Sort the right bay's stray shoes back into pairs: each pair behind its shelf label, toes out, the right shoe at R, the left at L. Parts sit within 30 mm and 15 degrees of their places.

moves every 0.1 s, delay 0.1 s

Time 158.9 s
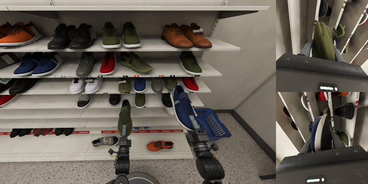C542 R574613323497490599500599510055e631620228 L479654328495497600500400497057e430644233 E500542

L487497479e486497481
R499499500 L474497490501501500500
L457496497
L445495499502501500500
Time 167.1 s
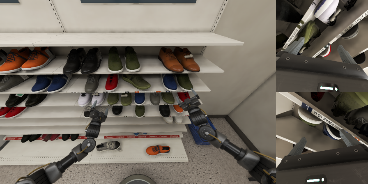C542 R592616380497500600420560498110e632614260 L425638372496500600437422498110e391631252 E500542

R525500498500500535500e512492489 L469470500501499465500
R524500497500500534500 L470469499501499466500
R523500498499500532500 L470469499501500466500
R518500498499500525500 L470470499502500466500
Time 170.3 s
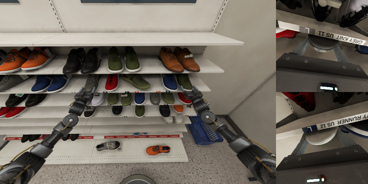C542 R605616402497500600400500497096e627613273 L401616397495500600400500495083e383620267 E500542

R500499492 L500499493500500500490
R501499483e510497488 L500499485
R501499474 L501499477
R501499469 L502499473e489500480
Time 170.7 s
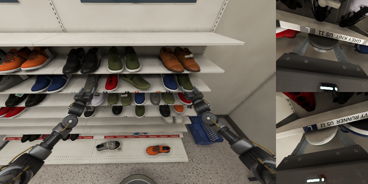C542 R605616398497500600400500497096e630612267 L401616393495500600400500495083e381620263 E500542

R501499473 L501499477
R500499481500500500514 L500499484501500500527
R500499491 L500499492
R500500497
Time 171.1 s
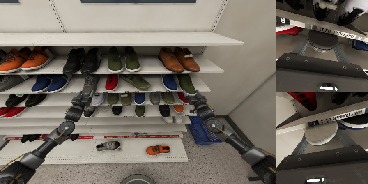C542 R605616389497500600400500497096e634611262 L401616385495500600400500495083e378620258 E500542

hold
hold
hold
R500500499500500498500 L500500500500500501500
R500500496500500491500 L500500497499500508500
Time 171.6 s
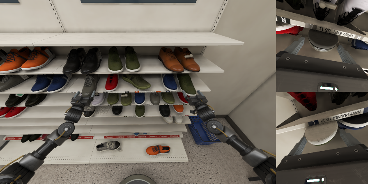C542 R605616388497500600400500497110e634611261 L401616384495500600400500495110e378620257 E500542

R500500493501499482500 L500500493499500518500
R500499491503498470500 L500500490499500530500
R501498491505496461500 L501500490500500540500
R501499494508493457500 L500499494500499544500
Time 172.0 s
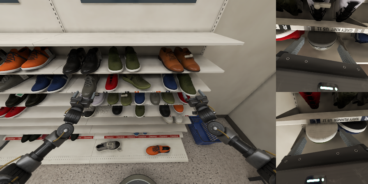C542 R605616385495498600405532496110e638608259 L401616382495499600405469495110e375618256 E500542

R500499499510490456500e513482503 L500499498501498545500
R500500501511489456500 L500499501501498546500
R501500501511488457500 L500500502502498546500e496493507
R500501501510489460500 L500499503502498542500
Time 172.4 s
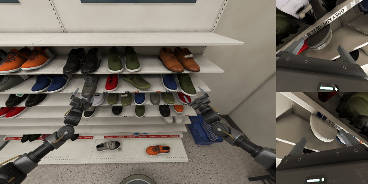C542 R605615384481492598437577494110e641603260 L401616381495496600437423493110e373616257 E500542

R500500504510491464486 L500500504502498537486
R499501512509494473500 L500501512503498528500
R499501521509497481475 L499504521505498521475
R499502525508499488500 L499504525506498514500
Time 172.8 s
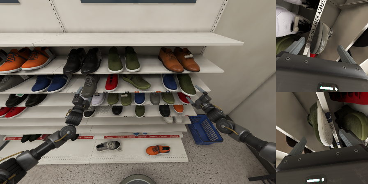C541 R606616387465492593483598501101e644597265 L401616383496490599485402489100e373615261 E500542

R499502522506501492460 L499504521505499509460
R500501512503501496460 L500502512502499505460
R500499503501500499460 L500500503501499502460
R500499499500500500460 L500497500501500500460
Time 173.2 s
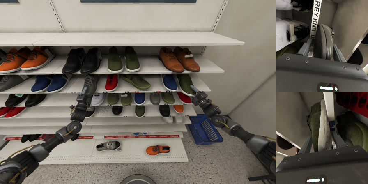C542 R605617395463489592496599510054e639600271 L401617391496483598501401483051e379617267 E500542

R500500500500500500490 L500500501500500500490
R500500501500501500490 L500500501500500500490
R500499501500500500490 L500500500500500500490
R500499500500500500500
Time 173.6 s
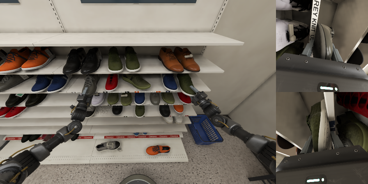C542 R605617395463489592496599511054e638600272 L401617391495483598501402483050e379617267 E500542

hold
hold
hold
hold
hold
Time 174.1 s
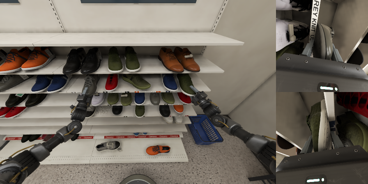C542 R605616395463489592496599510054e638600272 L401617391496483598501401483050e379617267 E500542

R501498488 L500499488
R501496473 L501497473
R501496454 L502497454
R501496441e525482460 L502497441e477494461
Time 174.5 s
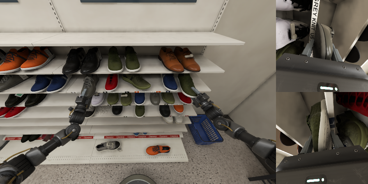C542 R606616385464489593496599510054e644598263 L401617381495483598501401483050e375617259 E500542

R501497435e525478458 L502497435
R501498435e522476461 L502497435
R501498436 L503498436
R501498435 L503497435
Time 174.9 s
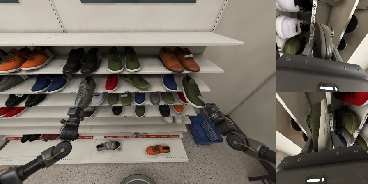C542 R606615362464490593496599509054e651590251 L402617359495484599501401484050e368614246 E500542

R501496435 L503496435
R501496435 L503495436
R500497438 L503497444
R498498443 L505500454
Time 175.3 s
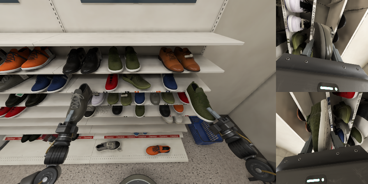C542 R607614335464490593496599509054e658578238 L404616332495485599501401485050e363609229 E500542

R489500457 L511509471502501500500e505503483
R477501471 L518518485502502499500e513514492
R460503485 L520522495
R447504494 L518519499501502500500
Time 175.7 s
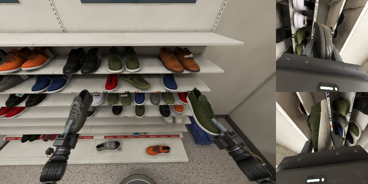C542 R601615319464490593496599509054e659574234 L409621321497484599500401484050e364609220 E500542

R438504498 L510511500
R435503498e474556498
R433504498e468560500
R434504498501500500500e462561501
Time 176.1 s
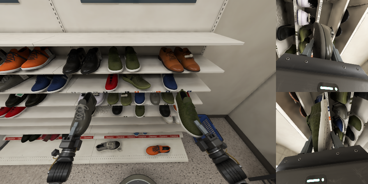C542 R576617318464490593496599509054e652592231 L412626321498485599500401485050e368613219 E500542

R435505498 L501498500503500500500
R435504498
R434504498
R433504498
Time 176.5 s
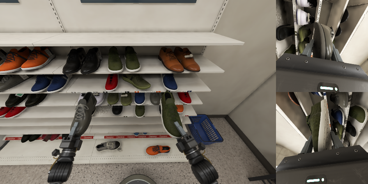C542 R546619317464490593496599509054e628622231 L413626321498484599500401484050e368614219 E500542

R434504498e436543503
R435505498e435536504
R435504499e434530503 L500499499503500500500
R436504499e434524501
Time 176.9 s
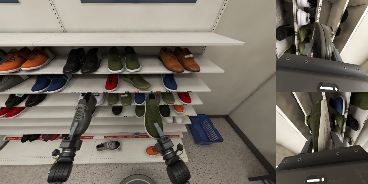C542 R519622317464490593496599510054e601638231 L413626321498483599500401483050e369614219 E500542

R436504498501500500500e435518501
R436504497e435513501
R437504497e438508501 L500498500
R441504498
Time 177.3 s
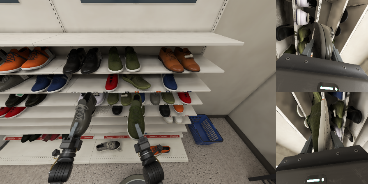C542 R496623316465489593496599510054e580644231 L413626321498483599500401483050e369614219 E500542

R453502499
R468501499
R484500498
hold
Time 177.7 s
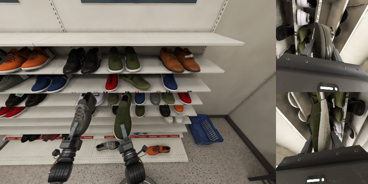C542 R478625316465490593496599510054e561644231 L413626321498483599500401483050e369614219 E500542

hold
hold
hold
R500499500502500500500
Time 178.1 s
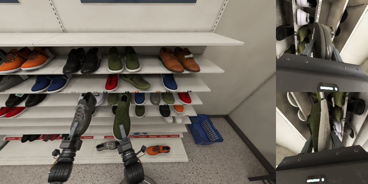C542 R478625316464490593496599510054e559644231 L413626321498483599500401483050e369614219 E500542

hold
L501497499
R501499499
L500497499
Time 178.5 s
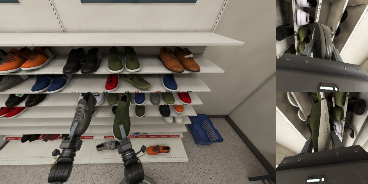C542 R478625316464489593496599510054e560644231 L413626321498483599500401483050e369614219 E500542

hold
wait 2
R501500500 L501499500
R501503500e500504502 L501502500e500504500
R501507500e500509502 L501507499e500509500
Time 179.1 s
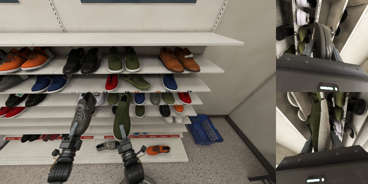C542 R478625316464489593496599510054e560644231 L413626321498483599500401483050e369614219 E500542

R500512499e500515501 L500512499e499514500
R500516499e500519501 L500516500e500519500
R500521499e500521501 L501520500e501522500
R501525500e501521500 L501524500e502524499
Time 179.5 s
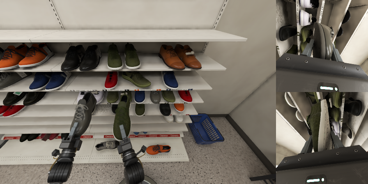C542 R478625316464489593496599510054e560644232 L413626321499483599500401483050e369614220 E500542

R501526500e501521500 L501525499e502524499
R501523500e500522500 L500522499e501523499
R500520499e499522501 L500519500e500522499
R500519499e500522501 L500519500e500522500
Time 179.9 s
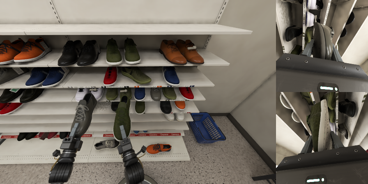C542 R478627316464489593496599511054e560643231 L413627321499483599500401483050e369613219 E500542

R500521499e500522501 L501521500e501522500
R500520500e500521501 L501519500e500521500
R501520500e500521501 L501519500e501521499
R501520500e500521501 L500519499e500521499
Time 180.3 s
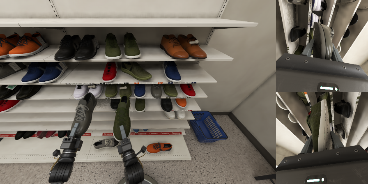C542 R478627316464489593496599510054e560643231 L413628321499483599500401483050e369613219 E500542

R501519499e500521501 L500519499e500521499
R500519499e500521501 L500518499e500521500
R500519499e499521501 L501518500e500521500
R500520500e500521500 L501520500e501522500
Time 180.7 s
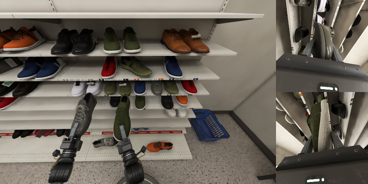C542 R478627316464489593496599510054e560643232 L412628321499483599500401483050e369613219 E500542

R500519500e500521500 L501519500e501522499
R501521500e500522501 L500520499e501522499
R501520499e500522501 L500519500e500522500
R501520499e500522501 L500519500e500522500
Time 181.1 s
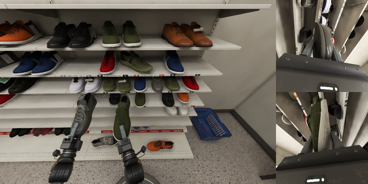C542 R478627316464489593496599510054e560644231 L412628321499483599500401483050e369614219 E500542

R500520500e500522501 L501519500e500522500
R500521500e500522501 L501520499e501522499
R500520500e500521501 L501519500e500522500
R500519499e500521500 L500519500e500521500
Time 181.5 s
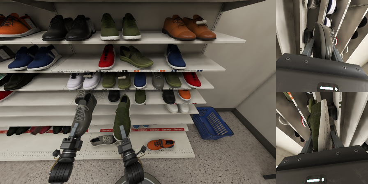C542 R478627316464489593496599510054e560644232 L413628321499483599500401483050e369614219 E500542

R501520499e500521500 L500519500e500522500
R501519500e500521501 L500519499e500521499
R501520500e500522501 L501519499e500522499
R500517500e499522501 L501517500e499521500
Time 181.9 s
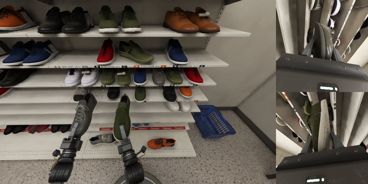C542 R478627316464489593496599510054e560643231 L412627321499483599500401483050e369613219 E500542

R500513499e499521501 L500513500e498519500
R500508499e499514501 L500507500e499513500
Re500507501 L501503500e500507499
R501500500 L501500500
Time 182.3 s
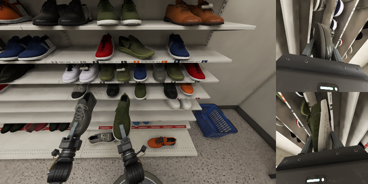C542 R478625316464489593496599510054e560644231 L413626321499483599500401483050e368613219 E500542

R501500500
hold
hold
R500500512501499501500 L501499509502499500500
R500501526502498501500 L502499521
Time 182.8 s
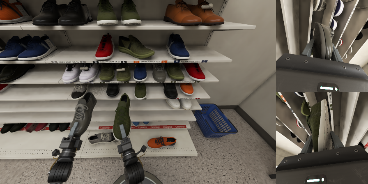C542 R478625316464489593496599510054e560644232 L413626321498483599500401483050e369614219 E500542

R500502538 L501500533502499501500
R500502543501499500500 L500502539
R500503546 L499504544
R500504549 L500505548
